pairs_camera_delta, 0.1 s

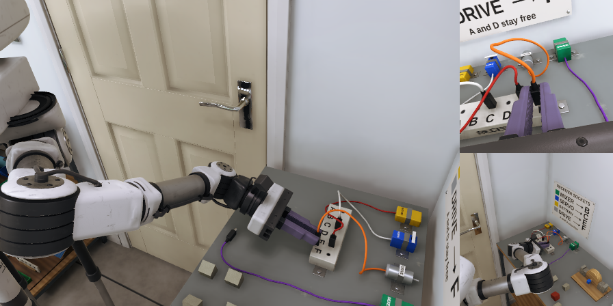R 166 164 676, 86 48 -19, -46 54 -70, 11. Base. Camera 608, -6 -81 -59

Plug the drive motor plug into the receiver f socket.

position x=+5 y=+2 z=-2 rotation rx=+0.1 ry=+0.0 rz=+0.1 grip=-11 | base forward=+0 left=+0 turn_left=+0.0
